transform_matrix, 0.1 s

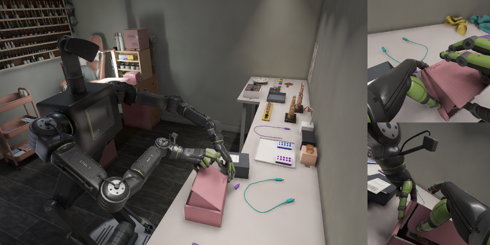R 554 62 151, 54 14 -83, 84 1 55, 96, tips 15 -11 123, 24 104 125, 6 104 126, -10 40 66, -22 39 59. L 589 102 85, -28 -54 -79, -96 19 21, 96, tips 15 10 123, 23 -106 124, 6 -106 125, -10 -40 66, -21 -39 59. Base. Camera 713 -700 774, -29 84 -46, 95 30 -5
right matrix: -0.085 0.836 0.542 0.554 0.990 0.009 0.141 0.062 0.113 0.548 -0.829 0.151; gripper: 0.096; thumb: 0.015 -0.011 0.123; index: 0.024 0.104 0.125; middle: 0.006 0.104 0.126; ring: -0.010 0.040 0.066; little: -0.022 0.039 0.059
left matrix: -0.039 -0.960 -0.278 0.589 -0.819 0.190 -0.541 0.102 0.572 0.207 -0.793 0.085; gripper: 0.096; thumb: 0.015 0.010 0.123; index: 0.023 -0.106 0.124; middle: 0.006 -0.106 0.125; ring: -0.010 -0.040 0.066; little: -0.021 -0.039 0.059
base: 0.000 0.000 0.000

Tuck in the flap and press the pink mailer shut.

right matrix: -0.082 0.851 0.519 0.554 0.990 0.011 0.139 0.062 0.112 0.525 -0.844 0.133; gripper: 0.095; thumb: 0.015 -0.007 0.123; middle: 0.006 0.105 0.125; little: -0.021 0.040 0.059
left matrix: -0.040 -0.959 -0.280 0.588 -0.818 0.192 -0.541 0.102 0.573 0.208 -0.793 0.085; thumb: 0.016 0.010 0.124; index: 0.023 -0.103 0.125; middle: 0.007 -0.103 0.125
